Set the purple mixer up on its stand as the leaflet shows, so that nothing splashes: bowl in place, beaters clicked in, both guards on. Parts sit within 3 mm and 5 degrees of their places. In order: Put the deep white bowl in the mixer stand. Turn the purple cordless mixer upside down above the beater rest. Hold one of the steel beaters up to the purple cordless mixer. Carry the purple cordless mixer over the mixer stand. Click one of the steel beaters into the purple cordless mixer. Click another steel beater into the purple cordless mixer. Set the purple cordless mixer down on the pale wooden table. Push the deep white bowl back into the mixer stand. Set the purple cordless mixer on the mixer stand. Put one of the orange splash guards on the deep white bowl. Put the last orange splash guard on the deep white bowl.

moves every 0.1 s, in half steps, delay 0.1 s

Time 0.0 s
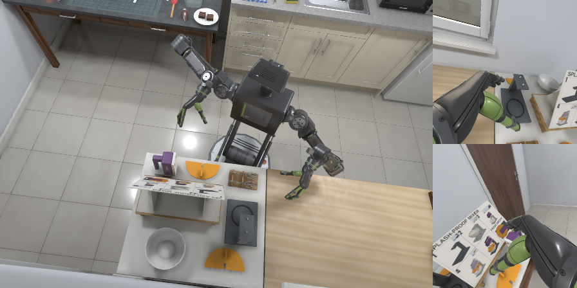C563 R493783419515558420402501482096t515488623i521606624m504606625r487607622l472604602e475766528 L604802351423564491490502599096t515512623i521394624m504394625r487393622l472396602e684833389

hold
R500494500 L500494500
R500484500e500484500 L500484500e500484500
R500468500e500468500 L500470500e500470500
R499456498e500458500 L499456498e500458500
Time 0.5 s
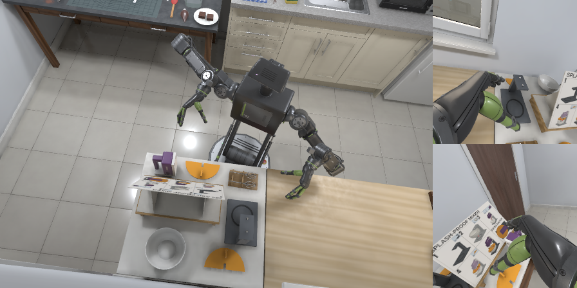C563 R493779419515558420402501482096t515488623i521606624m504606625r487607622l472604602e475763528 L604798351423564491490502599096t515512623i521394624m504394625r487393622l472396602e684829389

R499448498e503454501 L497446499e499448496
R500448500e503454501 L500446500e499448496
R500454500e501458502 L500454500e500456500
R498460501e500460500 L500460500e501460502
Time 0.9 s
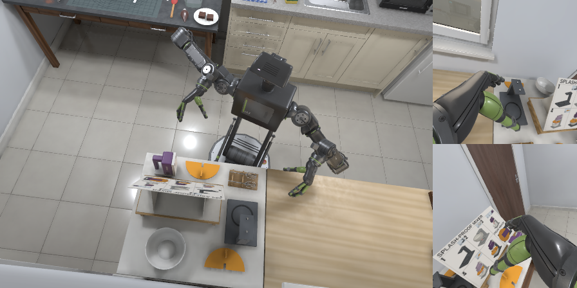C563 R493769419515558420402501482096t515488623i521606624m504606625r487607622l472604602e476753528 L604787351423564491490502599096t515512623i521394624m504394625r487393622l472396602e684818388

R498460501e498460501 L500460500e501462502
R500458500e499458498 L500458500e500460500
R500458500e499458498 L498458501e500460500
R500458500e500458500 L498456501e500458500
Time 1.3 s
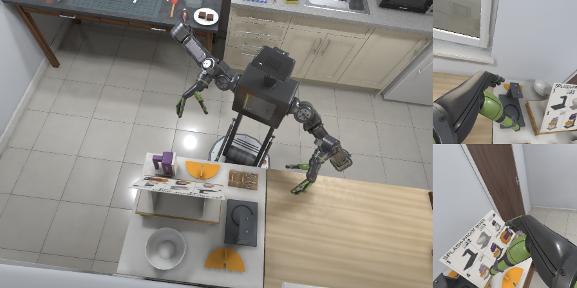C563 R493760419515558420402501482096t515488623i521606624m504606625r487607622l472604602e475744528 L604779351423564491490502599096t515512623i521394624m504394625r487393622l472396602e684810389

R500460500e500460500 L500458500e500460500
R500466500e497464499 L500466500e501468504
R500480500e494474499 L501480502e500482507
hold
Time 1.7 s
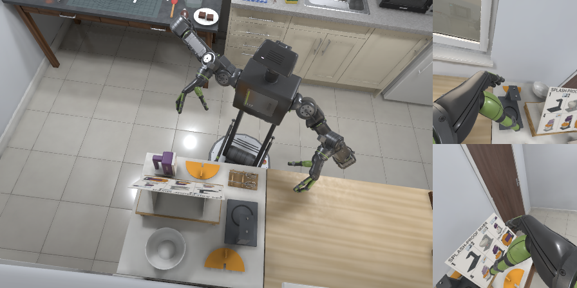C563 R493753419515558420402501482096t515488623i521606624m504606625r487607622l472604602e475737528 L604772351423564491490502599096t515512623i521394624m504394625r487393622l472396602e684803389

L498500501
R499498503
hold
hold
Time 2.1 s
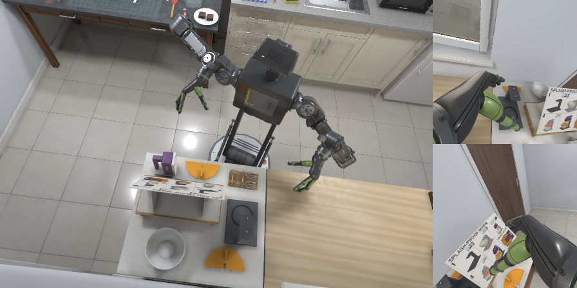C563 R493753419515558420402501482096t515488623i521606624m504606625r487607622l472604602e475737528 L604772351423564491490502599096t515512623i521394624m504394625r487393622l472396602e684803389

B500499501
B499496504
B497492508
B495488512
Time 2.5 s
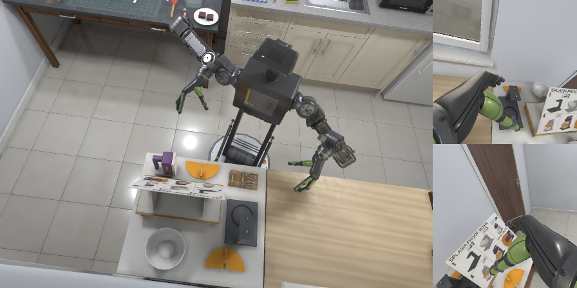C563 R493753418516558420402501481096t515488623i521606624m504606625r487607622l472604602e473737528 L605772352423564490489501599096t515512623i521394624m504394625r487393622l472396602e683803392

B494484515
B493480519
B491476524
B490472528
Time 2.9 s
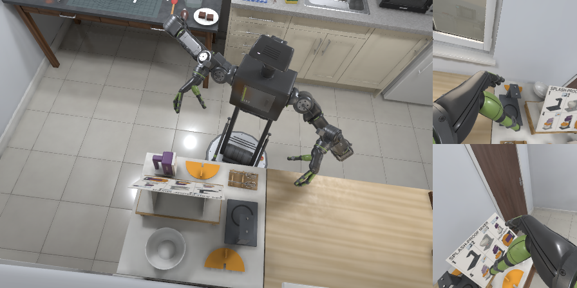C563 R490753420521558421403501475096t515488623i521606624m504606625r487607622l472604602e464737528 L605772360424564486483502599096t515512623i521394624m504394625r487393622l472396602e682803403

B489468531
B488465534
B486461539
B485458542
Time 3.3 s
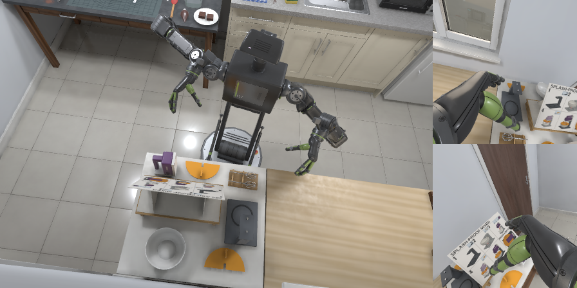C563 R485753421529558424406501465096t515488623i521606624m504606625r487607622l472604602e448737526 L606772373426564478473502596096t515512623i521394624m504394625r487393622l472396602e677803425

B484454545
B484451547
B483448551
B482445553
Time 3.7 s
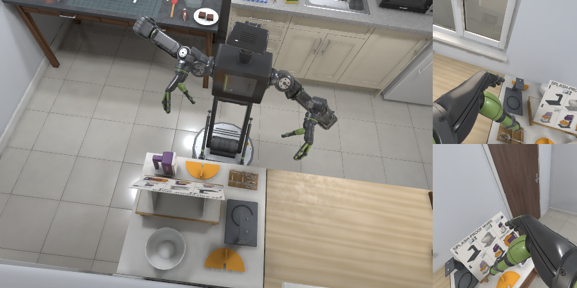C563 R477753422539558428412501452096t515488623i521606624m504606625r487607622l472604602e426737520 L604772392430564468460502592096t515512623i521394624m504394625r487393622l472396602e667803453

B481443556
B481440558
B480438561
B479436563
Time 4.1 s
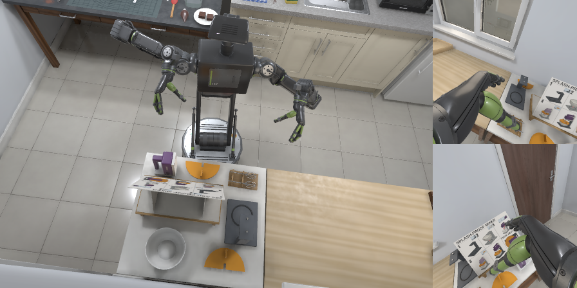C563 R468753421551558436422500438096t515488623i521606624m504606625r487607622l472604602e400737509 L598772414436563456444502583096t515512623i521394624m504394625r487393622l472396602e650803485

B479435564
B478432566
B478431567
B478430568
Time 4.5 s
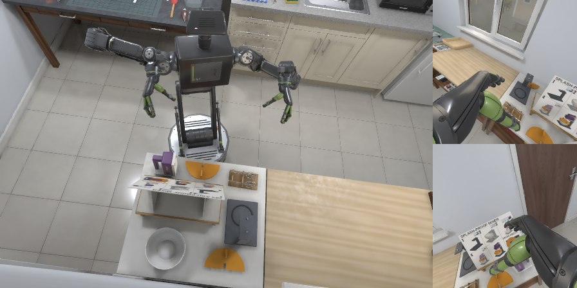C563 R458753419563558448436501424096t515488623i521606624m504606625r487607622l472604602e374737492 L587772437446563444429502571096t515512623i521394624m504394625r487393622l472396602e624803517

B478429569
B477429569
B477428569
R501500498 B478428570
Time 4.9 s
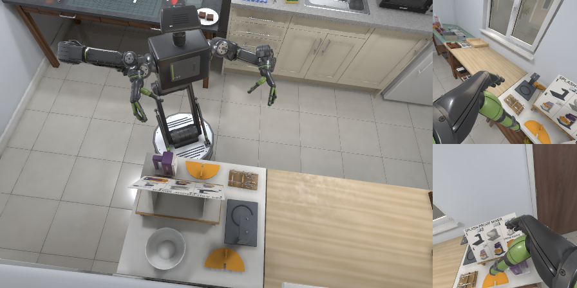C563 R448753414572558462453501412096t515488623i521606624m504606625r487607622l472604602e351737468 L570772459459563435416502554096t515512623i521394624m504394625r487393622l472396602e590803545

B478428570
B478429569
B478429569
B478430568
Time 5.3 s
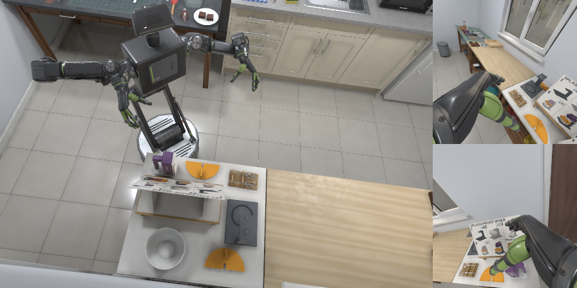C563 R439753408579558478472501404096t515488623i521606624m504606625r487607622l472604602e333737440 L549772476474564427407502536096t515512623i521394624m504394625r487393622l472396602e551803564

B478431567
B478433566
B479434565
B480437562
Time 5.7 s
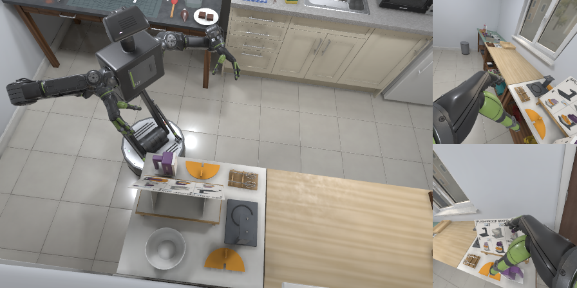C563 R432753400582558494492501400096t515488623i521606624m504606625r487607622l472604602e322737410 L526771489489564424401502516096t515512623i521394624m504394625r487393622l472396602e511803576

B480438560
B480441558
B481443556
B482445553
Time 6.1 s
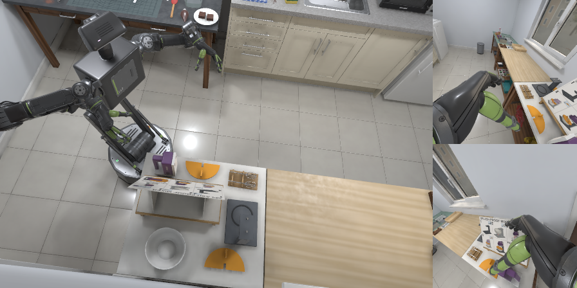C563 R428753391581558508510501400096t515488623i521606624m504606625r487607622l472604602e318737383 L505772496502564423400502499096t515512623i521394624m504394625r487393622l472396602e474803579

B483448550
B484451548
B485455544
B485458541
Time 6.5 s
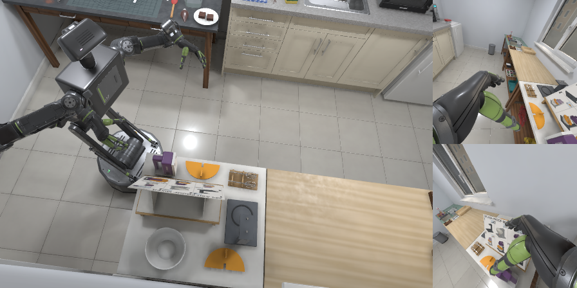C563 R425753384579558520524501403096t515488623i521606624m504606625r487607622l472604602e317737359 L486772498513564424401502484096t515512623i521394624m504394625r487393622l472396602e444803576

B486462538
B488465535
B489468531
B490472527
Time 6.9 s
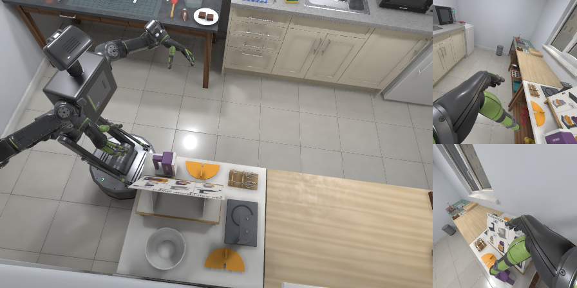C563 R424753379577558528534501406096t515488623i521606624m504606625r487607622l472604602e319737343 L472772499521564426404502474096t515512623i521394624m504394625r487393622l472396602e422803571

B491476523
B493481519
B495485516
B496489512
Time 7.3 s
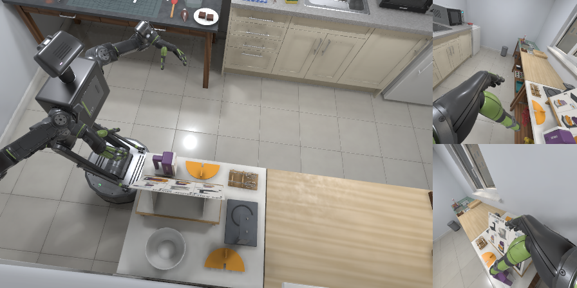C563 R423753375575558533540501408096t515488623i521606624m504606625r487607622l472604602e321737333 L464771498526564427405502468096t515512623i521394624m504394625r487393622l472396602e410803568

B497493507
B498497503
hold
hold
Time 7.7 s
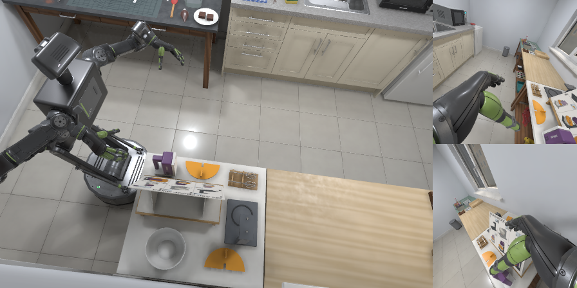C563 R423753375574558534541501409096t515488623i521606624m504606625r487607622l472604602e322737331 L463772498527564428406502467096t515512623i521394624m504394625r487393622l472396602e407803567

hold
hold
hold
R502496495509500501500t500503501i500497501m500496500r500497500l500498501
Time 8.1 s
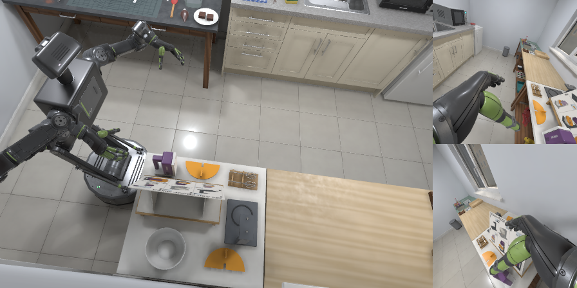C563 R424753375574558534541501409096t515488623i521606624m504606625r487607622l472604602e322737331 L463772499527564428406502467096t515512623i521394624m504394625r487393622l472396602e407803567

R506494492522498501500t500512501i500488501m500488500r500488500l500491505
R512492485539496501500m500488500r500488500l500492504
R520490478556496501500t500512500i500488500m500488500r500489500l501493503
R524488472566496502500t500511500i500490500m500488500r500488500l501489503
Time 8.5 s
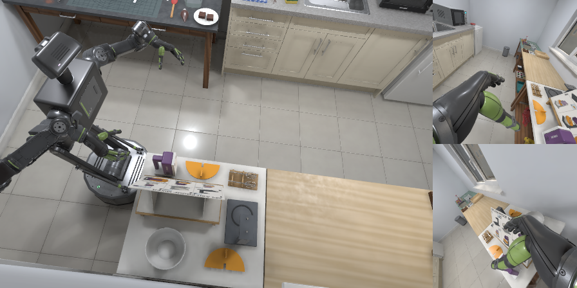C563 R426751373573547550543526413078t515500624i521593625m504594625r488594622l472594607e324747326 L463772499527564428406502467096t515512623i521394624m504394625r487393622l472396602e407803567

R523488470571494502500t500513500i500488500m500488500r500488500l500487502
R524488472575494501500t500513500i500489500m500488500r500488500l499488500
R527490474575494503500t500511500i500489500m500488500r500488500l499493499
R527490474573494504500t500510500i500488500m500488500r500488500l500492499
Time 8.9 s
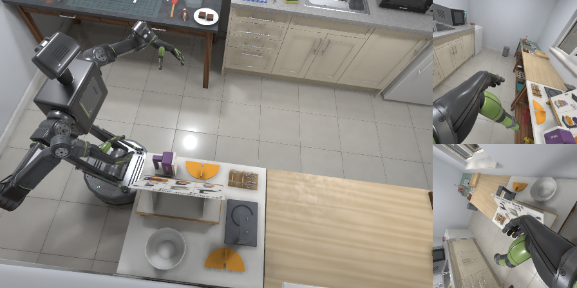C563 R432748367570514570545568442048t515515624i521579626m504578625r488579622l472579609e330766320 L463772499527564428406502467096t515512623i521394624m504394625r487393622l472396602e407803567

R527490474573494504500t500509500i500488500m500488500r500488500l500494500
R527492474573494504500t500509500i500494500m500495500r500495500
R527492474574494506500t500503500i500496500m500496500r500496500l500495500
R529494473574492506500t500504500m500498500r500498500
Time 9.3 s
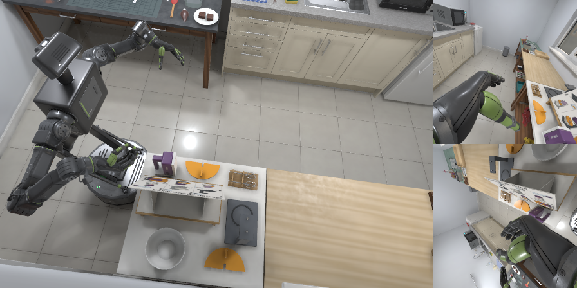C563 R438745362567477571543589489028t515525625i521568626m504568625r488569622l472572609e336779319 L463772499527564428406502467096t515512623i521394624m504394625r487393622l472396602e407803567

R528494471574492506500t500503499i500496499
R528496471572492506500t501510498i500493499m500496499e524556507
R527496469570490507500t500501500i500500499m500499500e529556509
R527500467570490507500i500502501e533562514
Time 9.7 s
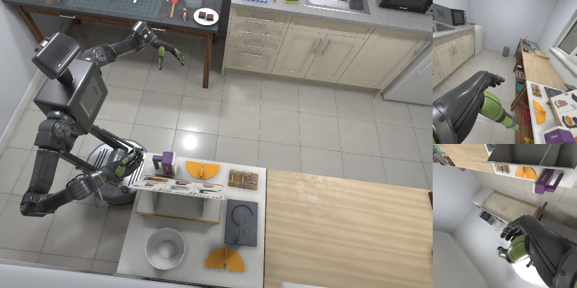C563 R445743354565445553538583540018t516531623i521563625m504565625r488567622l473569609e341791320 L463772499527564428406502467096t515512623i521394624m504394625r487393622l472396602e407803567

R526502465570490507500i500504501m500502500
R527508463570488507500
R528512458570486507500
R526518453568486508500
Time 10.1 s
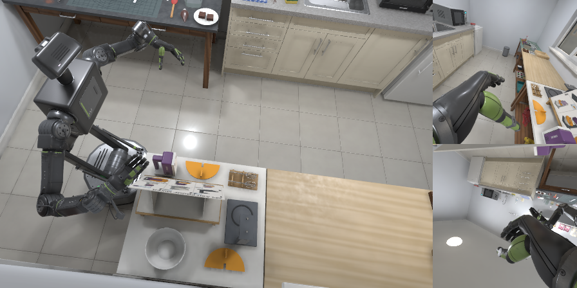C563 R451745345565428524529553580024t515528624i521566626m504567625r488567622l473569609e350805325 L463772499527564428406502467096t515512623i521394624m504394625r487393622l472396602e407803567

R522526450568486508500
R519536445567486508500
R517544441567486508500
R514552438567484508500
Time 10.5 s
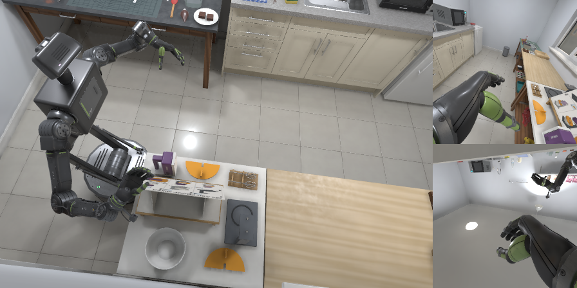C563 R456752331569428494517508598024t515528624i521566626m504567625r488567622l473569609e355818333 L463772499527564428406502467096t515512623i521394624m504394625r487393622l472396602e407803567

R510562437567484508500
R505568437567484508500
R501572436569484509500
R496572440572486511500
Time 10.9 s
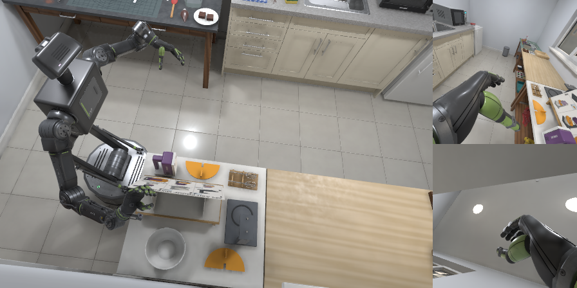C563 R458768316576443469506459591024t515528624i521567626m504567625r488567622l473569609e357827341 L463772499527564428406502467096t515512623i521394624m504394625r487393622l472396602e407803567

R495572444572488511500
R495570449572488511500
R493566451572488511500
R490564455573490508500
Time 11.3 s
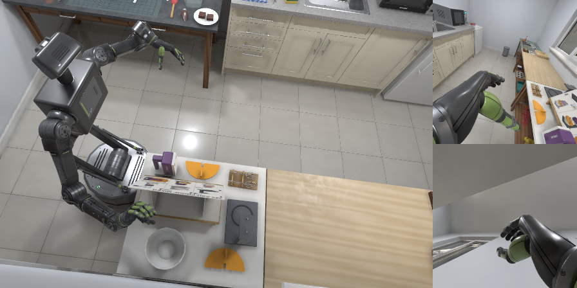C563 R458784304584472453505418557024t515528624i521567626m504567625r488567622l473569609e353834348 L463772499527564428406502467096t515512623i521394624m504394625r487393622l472396602e407803567

R488562455573490508500
R489560457572490506500
R490556459571492502500
R492556460573496502500
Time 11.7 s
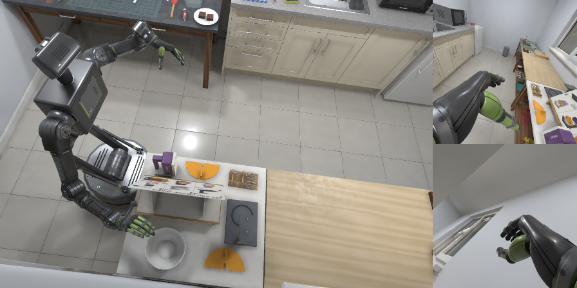C563 R456799294588502452506400506024t515528624i521567626m504567625r488567622l473569609e350839353 L463772499527564428406502467096t515512623i521394624m504394625r487393622l472396602e407803567

R490554461574498499500
R491554463573502497500
R492552465573506495500
R491548467571514496500
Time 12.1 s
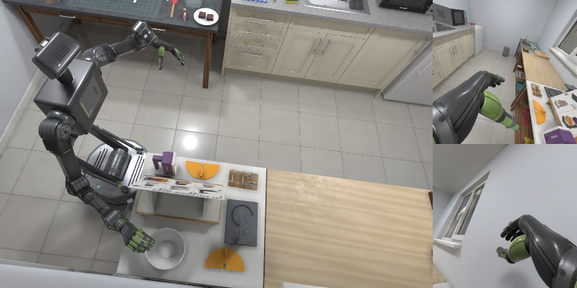C563 R454812286588526459504412453024t515528624i521567626m504567625r488567622l473569609e356843362 L463772499527564428406502467096t515512623i521394624m504394625r487393622l472396602e407803567

R491546469571520496500
R492546471571524496500
R494546470568528495500
R494546472566534494500e641438569
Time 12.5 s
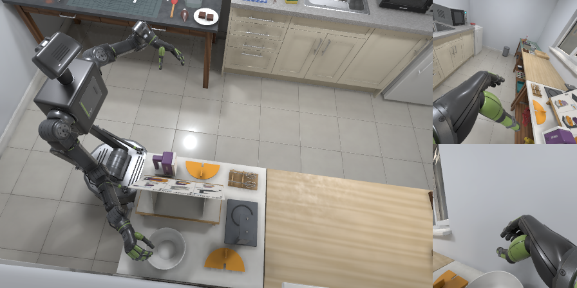C563 R452823280583542463489447416024t515528624i521567626m504567625r488567622l473569609e381841380 L463772499527564428406502467096t515512623i521394624m504394625r487393622l472396602e407803567

R493548475564540494500e620428546
R493546473560546496500e598424525
R493544473556552497500e575428503
R493542475552550496500e551440482
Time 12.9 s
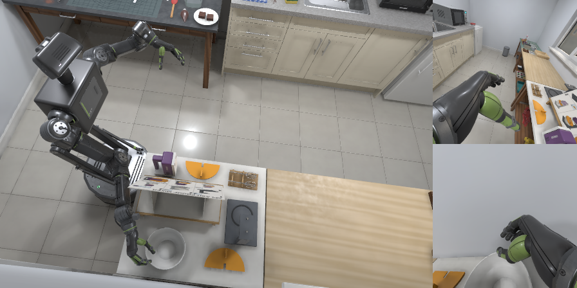C563 R451835274573556461459490410024t515528624i521567626m504567625r488567622l473569609e402827386 L463772499527564428406502467096t515512623i521394624m504394625r487393622l472396602e407803567

R493542475545546497500e528458465
R493542479534534499500e513472464
R493542487521522499500
R495532493
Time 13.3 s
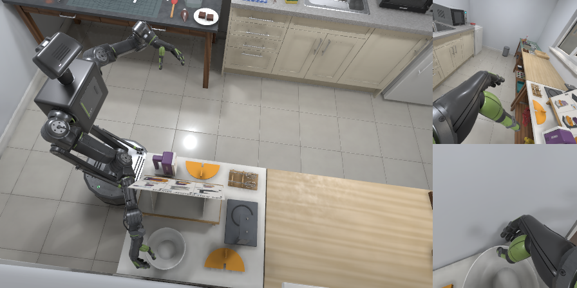C563 R450845270564565458437513424024t515528624i521567626m504567625r488567622l473569609e406820380 L463772499527564428406502467096t515512623i521394624m504394625r487393622l472396602e407803567

R497522497
R497510499500500500500
hold
hold
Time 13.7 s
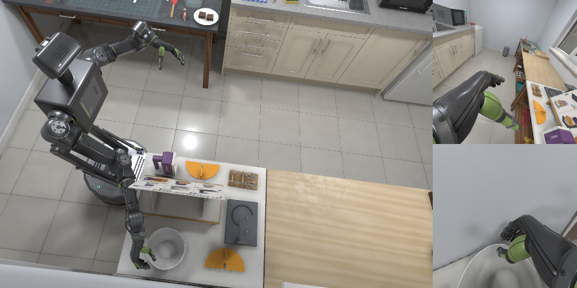C563 R450848270563565458436514424024t515528624i521567626m504567625r488567622l473569609e405821379 L463772499527564428406502467096t515512623i521394624m504394625r487393622l472396602e407803567

hold
hold
R496496499
R496494499
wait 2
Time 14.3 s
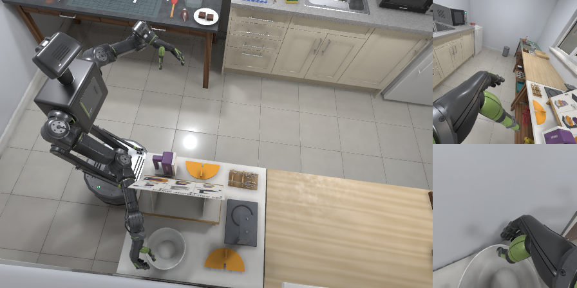C563 R450847270563565458436514424024t515528624i521567626m504567625r488567622l473569609e406821379 L463772499527564428406502467096t515512623i521394624m504394625r487393622l472396602e407803567

hold
Re492508494
Re478522485
Re466532476
Re460532472
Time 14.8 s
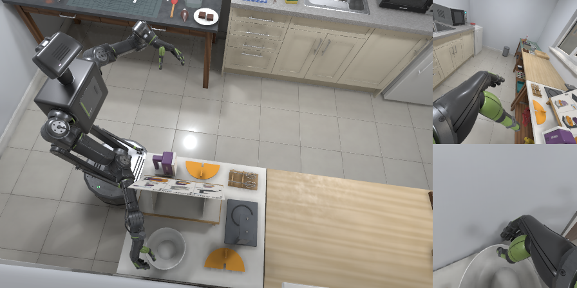C563 R450847270563565458436514424024t515528624i521567626m504567625r488567622l473569609e401825377 L463772499527564428406502467096t515512623i521394624m504394625r487393622l472396602e407803567

Re459528468
R497498499e458526466
Re458522464
Re466514470
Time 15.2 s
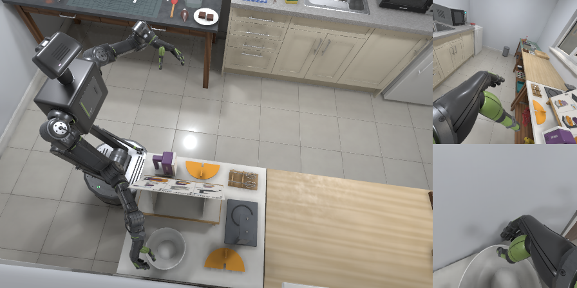C563 R450848270563565458436514425024t515528624i521567626m504567625r488567622l473569609e392831370 L463772499527564428406502467096t515512623i521394624m504394625r487393622l472396602e407803567

hold
R498498501
hold
hold
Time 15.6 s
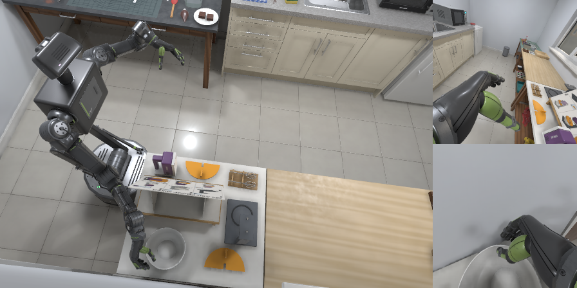C563 R450847270563565458436514424024t515528624i521567626m504567625r488567622l473569609e390831368 L463772499527564428406502467096t515512623i521394624m504394625r487393622l472396602e407803567

hold
R496506501
R494516502
R491528503499500503500
R491536503
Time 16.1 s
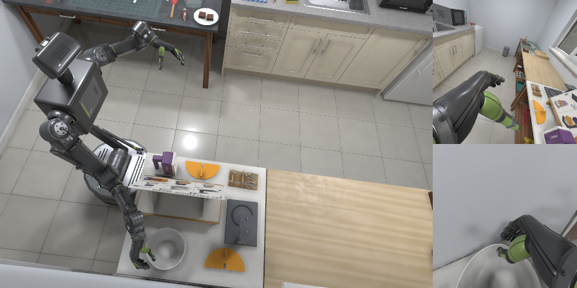C563 R449850270563565458436514424024t515528624i521567626m504567625r488567622l473569609e389833369 L463772499527564428406502467096t515512623i521394624m504394625r487393622l472396602e407803567

R492540503
R494538502500502500500
R496526499
R497516499
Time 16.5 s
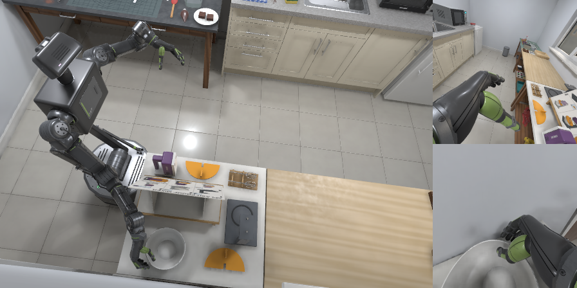C563 R448859271562566458435513425024t515528624i521567626m504567625r488567622l473569609e387834370 L463772499527564428406502467096t515512623i521394624m504394625r487393622l472396602e407803567

R497506499
hold
hold
Rt500505500i500494500m500496500r500495500l500495500
hold
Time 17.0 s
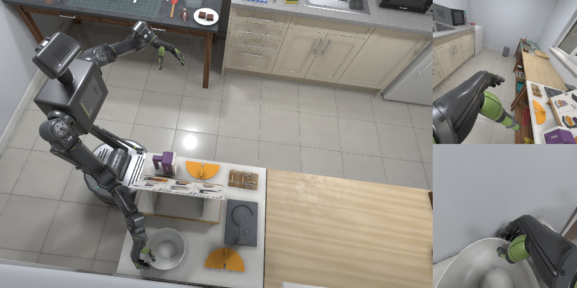C563 R448860271562566458435512425024t515528624i521566626m504567625r488567622l473569609e387834370 L463772499527564428406502467096t515512623i521394624m504394625r487393622l472396602e407803567

Rt500505500i500493499m500496500r500494500l500495500
Rt500504500i500493499m500495500r500494500l500495500
Rt500504500i500494500r500494500l500495500
Rt500504500m500495500r500494500l500495500
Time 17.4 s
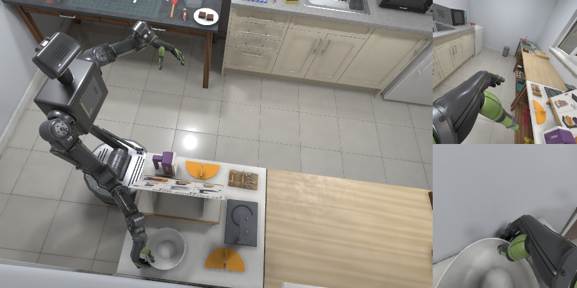C563 R448860271562566458435512425011t515534624i521558625m504561625r488559622l472562609e387834370 L463772499527564428406502467096t515512623i521394624m504394625r487393622l472396602e407803567

Rt500504500i500495500m500495500r500494500l500495500
Rt500504500i500495500m500495500r500494500l500495500
Rt499500500m500495500l500495500
Ri500499499m500495500
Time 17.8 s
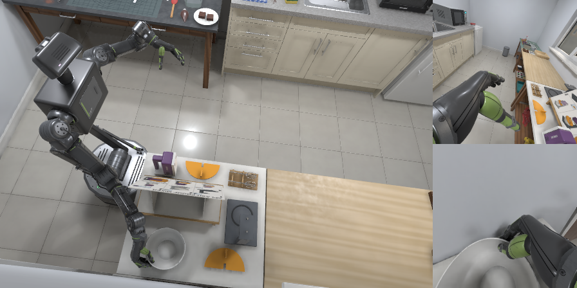C563 R448860271562566457435512425003t515537625i521553626m504555625r487552622l472556609e387834370 L463772499527564428406502467096t515512623i521394624m504394625r487393622l472396602e407803567

Rt501511496i499493497m500499499r500496500l500495500
Rt504530487i499485493m500495496
Rt506543475i498476488m501492494
Rt506543473i497473486m501491495
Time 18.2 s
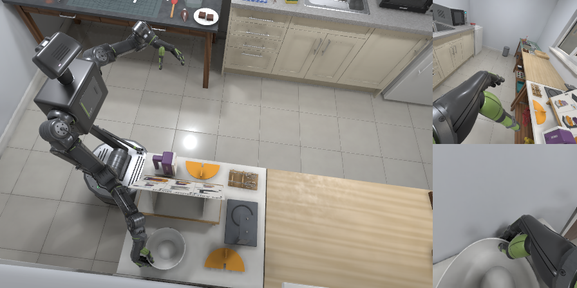C563 R448860271562566458435513425000t516540624i523553626m504551624r487548622l472551609e387834370 L463772499527564428406502467096t515512623i521394624m504394625r487393622l472396602e407803567

Ri495472485r501494497
Rt505540474i497471484m500490495r502493496l501499500
hold
hold
